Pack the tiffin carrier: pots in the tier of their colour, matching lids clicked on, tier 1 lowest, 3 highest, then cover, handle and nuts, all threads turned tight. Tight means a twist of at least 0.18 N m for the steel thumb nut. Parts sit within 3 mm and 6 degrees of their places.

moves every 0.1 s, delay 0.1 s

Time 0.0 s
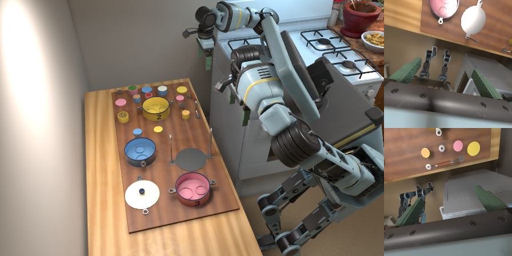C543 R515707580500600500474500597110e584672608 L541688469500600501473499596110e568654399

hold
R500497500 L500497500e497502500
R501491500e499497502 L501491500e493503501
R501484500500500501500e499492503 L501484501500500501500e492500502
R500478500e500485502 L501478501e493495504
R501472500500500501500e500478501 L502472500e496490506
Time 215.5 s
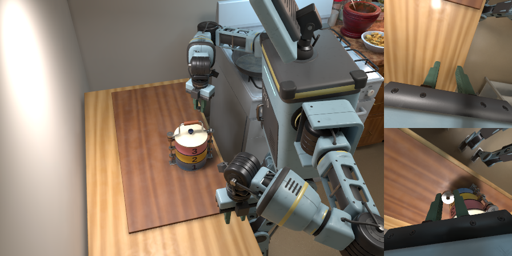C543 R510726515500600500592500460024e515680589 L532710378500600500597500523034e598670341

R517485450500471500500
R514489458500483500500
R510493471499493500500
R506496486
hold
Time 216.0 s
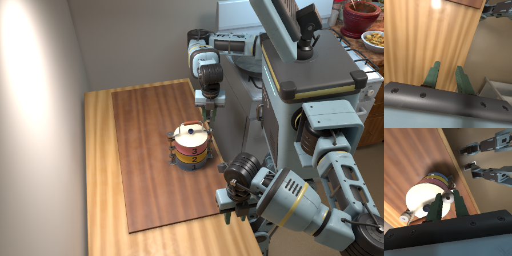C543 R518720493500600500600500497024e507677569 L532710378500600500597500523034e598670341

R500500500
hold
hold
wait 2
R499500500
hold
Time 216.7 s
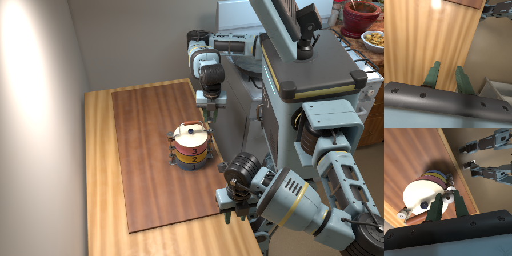C543 R518720493500600500600500496024e507677569 L532710378500600500597500523034e598670341

hold
hold
R502501497
R504502494
R504504494
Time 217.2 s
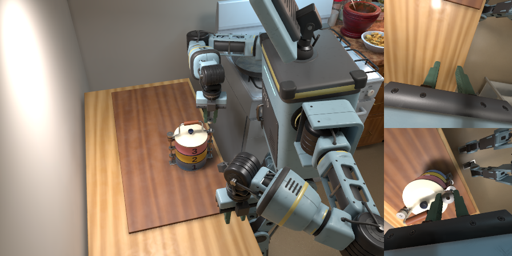C543 R519720492500600500600500496024e507678567 L532710378500600500597500523034e598670341

R503506495
R501508497
R500509499
R500509500
R500509500
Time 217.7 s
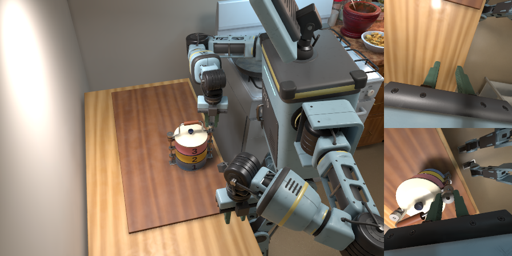C543 R519724491500600500600500496024e507680566 L532710378500600500597500523034e598670341

R500509500
R500508500
R500505500
R500501499500504500500
R499500499500525500500e499498500
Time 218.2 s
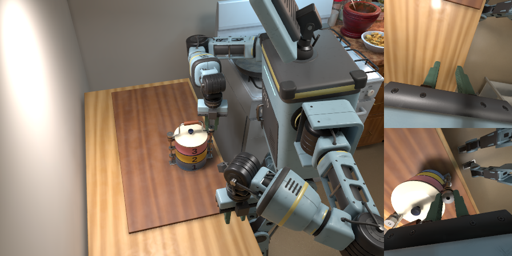C543 R519728491500600500600500494024e507682566 L532710378500600500597500523034e598670341

R499500499500547500500
R499500499500557500500
R499500499500559500500
R499500500500560500500
R499500500500560500500
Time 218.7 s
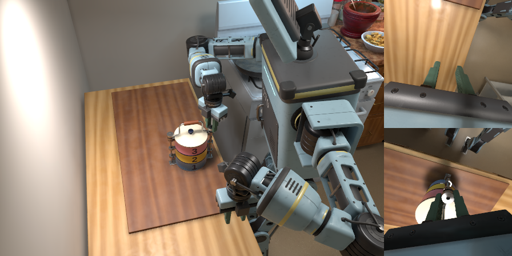C543 R520728491499600500539500408024e507683566 L532710378500600500597500523034e598670341

R499500500500559499500
R499500500499559499500
R499499500499560500500
R499499500500560500500
R499499500500560500500e501502500
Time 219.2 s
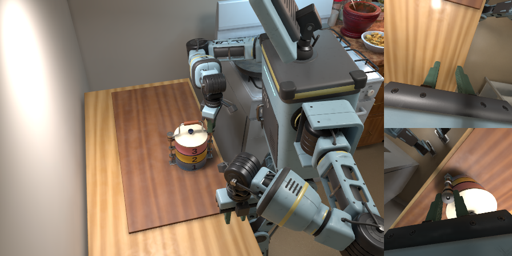C543 R520728491500600500443500418024e508686566 L532710378500600500597500523034e598670341

R499499500499559500500
R499499501499559499500
R499499501499559499500
R499499500500559499500
R500499500500559499500
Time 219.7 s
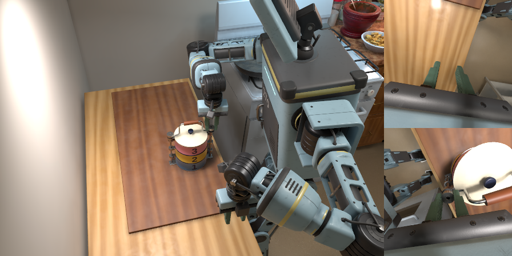C543 R519728491500600500401500515024e508689565 L532710378500600500597500523034e598670341

R500499500500559499500
R500499500500559499500
R500499500499559499500e500503500
R500499500499559499500
R500499500499559499500
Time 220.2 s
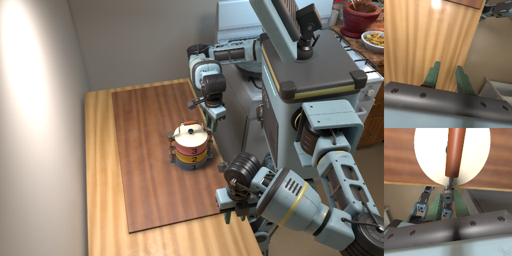C543 R519728491499600500481500598024e509692565 L532710378500600500597500523034e598670341

R500499499499559499500
R500499499499559499500
R500499499499559500500
R500498499499559500500
R500498499499554500500
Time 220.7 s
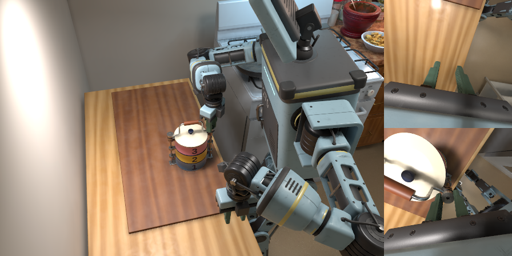C543 R519728491500600501579500562024e510697563 L532710378500600500597500523034e598670341

R500498499499534500500
R500498499499513500500
hold
hold
R499498499499499500510
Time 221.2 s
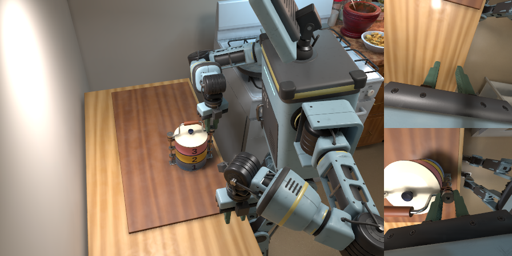C543 R519728491500600501590500544024e510698563 L532710378500600500597500523034e598670341

R499498499499499500507e499494503
R500500500e498491504
hold
R501501501500496500500e498494502
R501499501500475500500e494469507
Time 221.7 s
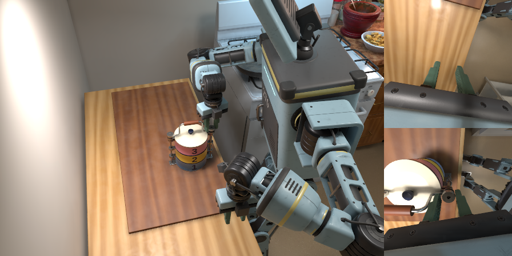C543 R520728491500600500586500551031e509695564 L532710378500600500597500523034e598670341

R500498501501453500500e492447510
R499497501500445500500e495458506
R500499501500444500500
R501500501500443500500
R500499500500443500500
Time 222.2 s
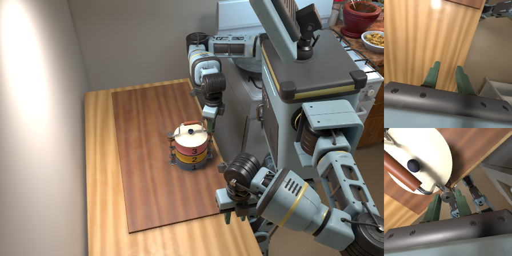C543 R519727491500600500499500600031e507679567 L532710378500600500597500523034e598670341

R500500500500444500500
R500500500500444501500e500496500
R500500500500443501500
R500500500500443500500
R500501500500444500500
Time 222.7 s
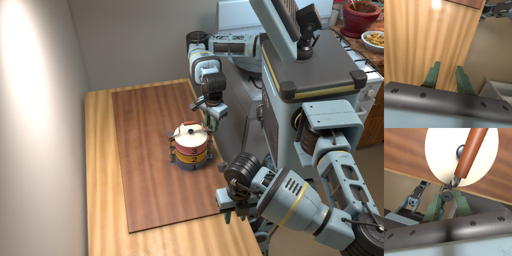C543 R519727491500600500412500548031e507678567 L532710378500600500597500523034e598670341

R500500500500444501500
R500500500500443501500e500495500
R500500500500443500500
R500499500500444500500
R500500500500444501500
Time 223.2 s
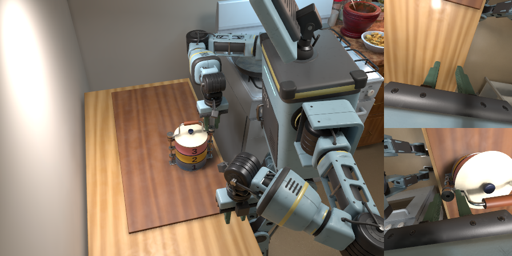C543 R519727491500600500416500446031e507677567 L532710378500600500597500523034e598670341

R500500500500443501500
R500500500500443500500
R500500500500443500500
R500500500500444501500e499495500
R500500500500444501500
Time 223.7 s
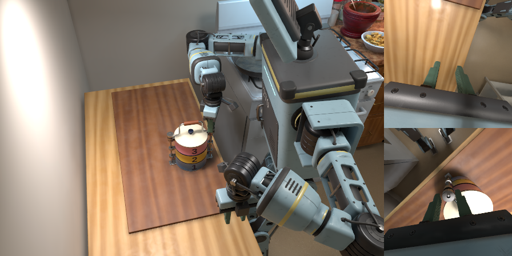C543 R519727491500600500496500400031e507676567 L532710378500600500597500523034e598670341

R500500500500444500500
R500500500500443500500
R500500500500443500500
R500501500500444501500
R500502500500444501500e500497501
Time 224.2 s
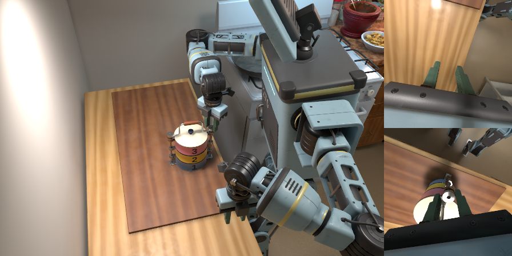C543 R519727491500600500586500448031e507676567 L532710378500600500597500523034e598670341

R500502500500445500486
R500501500500462500500
R500501500500485500500
hold
R500501500500502500500
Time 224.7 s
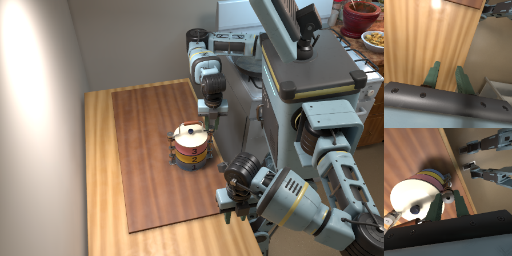C543 R519728491500600500600500501026e507675567 L532710378500600500597500523034e598670341

R500501500500519500500
R499501500500542500500
R499501500500555500500
R499501500500558500500e500500501
R499501500500558500500
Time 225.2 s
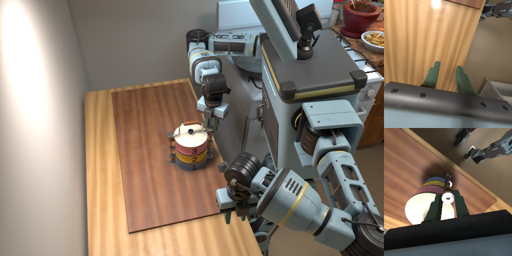C543 R520728491500600500576500435026e507676567 L532710378500600500597500523034e598670341

R499501501500558499500
R498501501500558499500
R498501501500558500500
R499501501500558500500
R499501501500558500490e500499500
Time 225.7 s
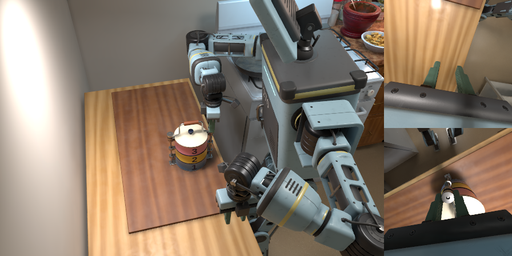C543 R520728490500600499469499405025e507678567 L532710378500600500597500523034e598670341

R499501502501558500500
R499501502501558500500
R499501502500558499500
R499501502500558499500
R499501502501558499500
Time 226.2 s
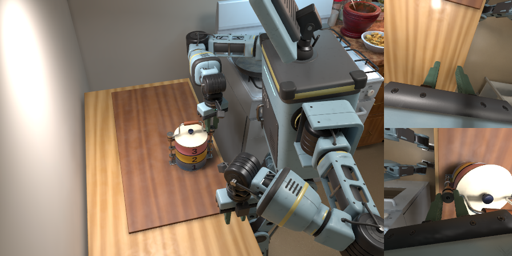C543 R519728490500600499404499471025e507679567 L532710378500600500597500523034e598670341

R499501502501558499500
R499501502501558499500e500500500
R500501502500558499500
R500501501500558499500
R500501501500558499500
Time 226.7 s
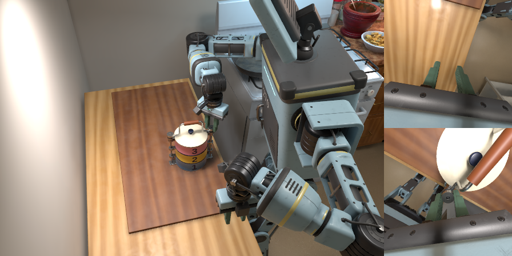C543 R519728491499600500436500577024e507680567 L532710378500600500597500523034e598670341

R500501501500558499500
R500501501500557499500
R500501501500558499500e501501501
R500501501499557499500
R500501501499557499500
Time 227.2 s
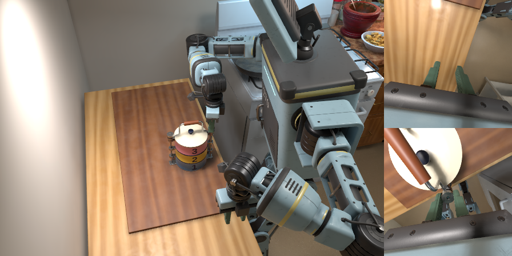C543 R519728491499600500527500596025e507681566 L532710378500600500597500523034e598670341

R500501501499557499500
R500501501500556499500
R500501500500544499500
R500501500500522500500
hold
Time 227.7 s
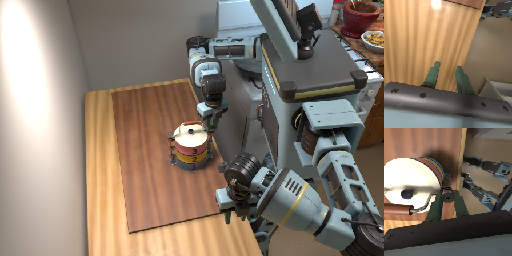C543 R519728491499600500590501545024e508684566 L532710378500600500597500522034e598670341

hold
R499500500500500500510
R499500500500500500507
hold
R500500500
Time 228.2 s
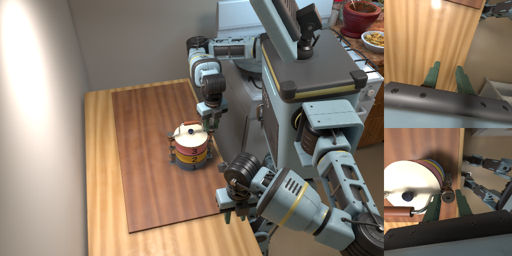C543 R519728491499600500590501544031e508684566 L532710378500600500597500523034e598670341

R501500500500496500500e499496501
R500499500500476500500
R500497500500456500500
R500497500500447500500
R500499500500445500500
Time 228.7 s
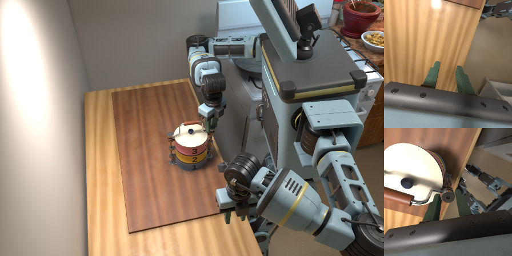C543 R519727491500600500553500585031e507682566 L532710378500600500597500523034e598670341

R500500500500445500500
R500500500500444501500
R500500500500444501500e499494501
R500500500500445500500
R500500500500445500500
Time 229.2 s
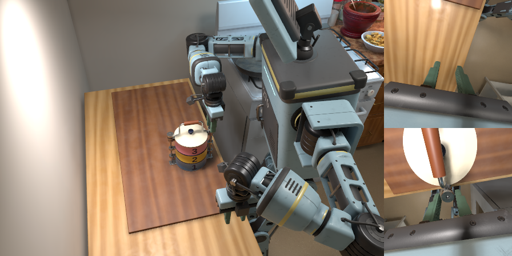C543 R519727491500600500453500588031e507680567 L532710378500600500597500523034e598670341

R500500500500445500500
R500500500500445501500
R500500500500445501500
R500500500500445500500
R500500500500444500500e500495500
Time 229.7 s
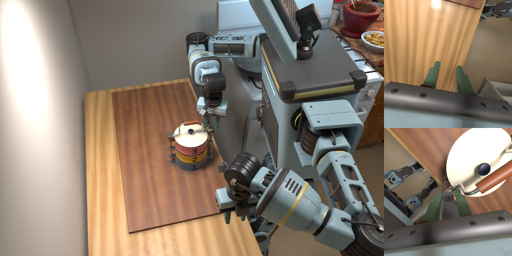C543 R519727491500600500400500494031e507679567 L532710378500600500597500523034e598670341

R500500500500444501500
R500500501500445501500
R500500500500445500500
R500500500500445500500
R500500500500445501500
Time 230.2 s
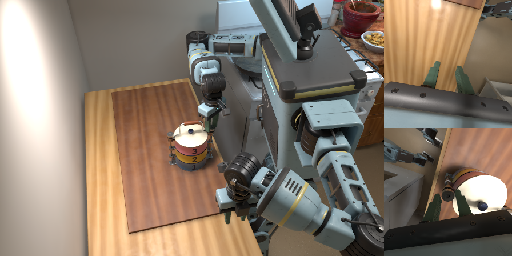C543 R519727491500600500455500410031e507678567 L532710378500600500597500523034e598670341

R500500500500445501500e500495500
R500500500500445500500
R500500500500444500500
R500501500500444500500
R500500500500445501500
